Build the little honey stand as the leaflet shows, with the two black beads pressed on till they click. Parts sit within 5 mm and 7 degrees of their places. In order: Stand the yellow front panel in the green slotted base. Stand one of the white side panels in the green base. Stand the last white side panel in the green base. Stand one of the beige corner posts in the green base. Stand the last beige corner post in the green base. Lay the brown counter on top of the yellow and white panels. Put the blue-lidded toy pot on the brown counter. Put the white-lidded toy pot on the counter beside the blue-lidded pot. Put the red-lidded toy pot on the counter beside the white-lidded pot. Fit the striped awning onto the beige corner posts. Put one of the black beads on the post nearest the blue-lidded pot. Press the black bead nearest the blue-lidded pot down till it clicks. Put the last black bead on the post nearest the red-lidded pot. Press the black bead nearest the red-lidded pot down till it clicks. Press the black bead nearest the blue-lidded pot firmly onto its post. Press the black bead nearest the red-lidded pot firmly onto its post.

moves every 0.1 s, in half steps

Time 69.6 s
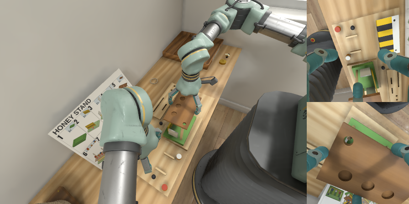C553 R526625342500600500450500413110t500442647i557531647m442531647e574560393 L485608284500600500404500527070t500543647i537479647m463479647e494558214

hold
hold
R504498501
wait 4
R503498503
hold
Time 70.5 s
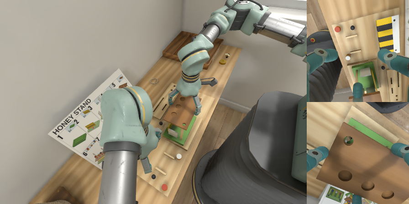C553 R526625342500600500450500414110t500442647i557531647m442531647e574561393 L485608284500600500404500527070t500543647i537479647m463479647e494558214

hold
hold
hold
R500506500
R498518501498500501500
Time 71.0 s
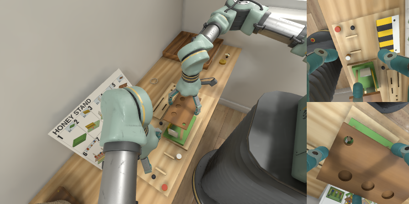C553 R526626342500600500450500414110t500442647i557531647m442531647e574561393 L485608284500600500404500527070t500543647i537479647m463479647e494558214

R498528501
R499534502
R501532502
R504530501
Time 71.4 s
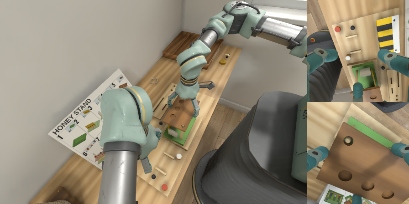C553 R525631342500600499450499414110t500442647i557531647m442531647e573565393 L485608284500600500404500527070t500543647i537479647m463479647e494558214

R504526501
R504520499m512498501
R504512501
hold
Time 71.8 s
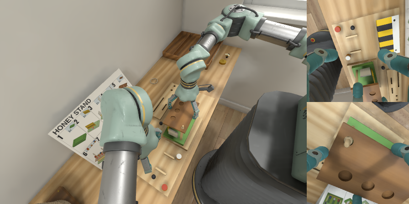C553 R525635342500600499450499414110t500442647i557531647m442532647e573568394 L485608284500600500404500527070t500543647i537479647m463479647e494558214

hold
Rm512497501
R502498499
hold
R502500499
R502514501
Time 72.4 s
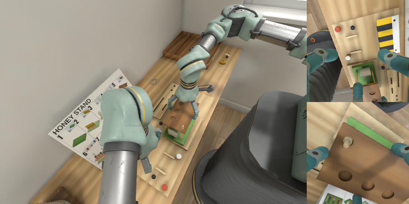C553 R525635342500600499450499414110t500442647i557531647m442532647e573568394 L485608284500600500404500527070t500543647i537479647m463479647e494558214

R504532501
R504548499
R504556499
R504558499i487497501
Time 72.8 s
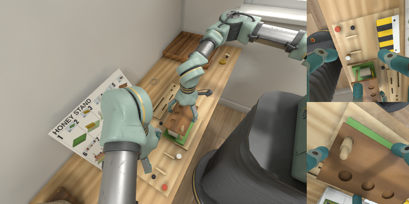C553 R525642342500600499450499414110t500442647i557531647m442532647e573573393 L485608284500600500404500527070t500543647i537479647m463479647e494558214

R504556499
R502548499
R502538501
R504524501
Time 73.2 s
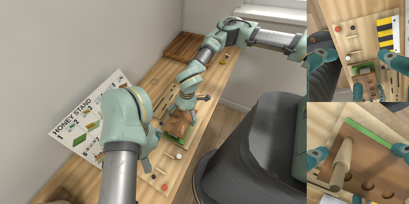C553 R525650342500600499450499414110t500442647i557531647m442532647e573578393 L485608284500600500404500527070t500543647i537479647m463479647e494558214

hold
hold
hold
Rt500502500i490497501m509497501 L499512516500498500500t500495500i496502500m504502500
R502496501t500501500i497499500m503499500 L496528536500496500500t500487500i490506500m511506500
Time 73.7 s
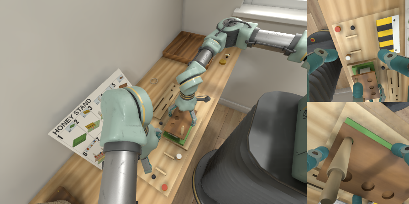C553 R525651342500600499450499414110t500442647i557531647m442532647e573579393 L485608284500600500404500527069t500542647i537479647m463479647e494558215

Rt500499500i501500500m499500500 L490552564500494500500t500487500i490506500
R502492501t500498500i502501500m499501500 L488572586500490500500t500487500i489506500m511506500
R504476501t500496500i503502500m498502500 L485586602500488500500t500494500i495503500m505503500
R505454504500496500500t500495500i503502500m497502500 L484594608500488500500t500496500i495503500m505503500
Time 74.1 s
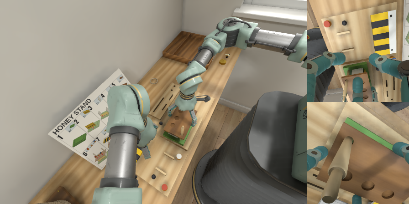C553 R525650342500600499450499414115t500440647i559532647m440533647e573579393 L483618295500600500403500523041t500527647i526485647m475485647e491563226

R513428518500486500500t500491500i503503500m496503500 L483596610499488502500t500496499i496502499m504502499
R522410538500472500500t500501500i496499500m505499500 L483596612501488502500t500492497i491505497m509505497
R538408565500454500500t500511500i489496500m511495500 L482596613501486502500t500500499i499501500m501501500
R549414585500438500500t500512500i490495500m511495500 L484596614502486501500
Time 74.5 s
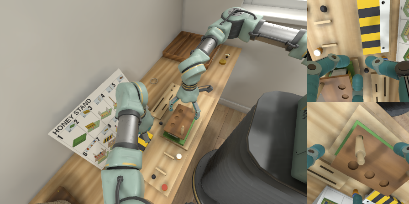C553 R528639346500600499460499408113t500439647i557532647m442533647e576570397 L480633312500600500401500516028t500522645i519489645m481489645e489573243

R559424600500428500500i490495500m510495500 L484598614502486501500
R561428607500424500500i490494500m510494500 L483598612499488502500t500502501
R562430609500422500500i490494500m510494500 L483594610499488502500m499499500
R563428607500420500500t500503500i490494500m510494500 L483588601501488502500
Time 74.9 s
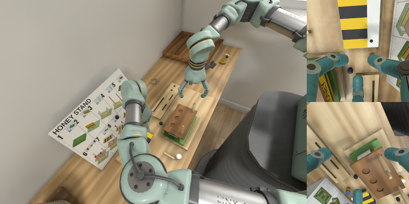C553 R536628362500600499498499400089t500446647i545526647m455526647e591559407 L477649330500600499400501509035t500526646i522487647m478487647e493582262

R561428607502420501500t500506500i496498500m504498500 L486574584501490502500
R561428605502420501500t500508500i496498500m504498500 L490556564
R558432602502424499500t500504500i497498500m504498500 L495532538502496501500
R554436595501428498500t500502499i494496499m506497499
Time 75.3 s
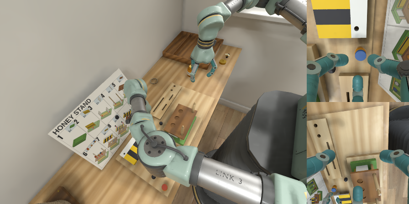C553 R546617379499600500539500408076t500453647i539523647m460523647e607551413 L475659342500600499400500505036t500526647i522487647m478487646e499589276

R544446577501440498500t500503500i498499500m502499500
R533458557500454500500t500504499i497498499m503498499
R522474533502470501500t500508499i493496499m507496499
Rt500502500i501501500m499500500
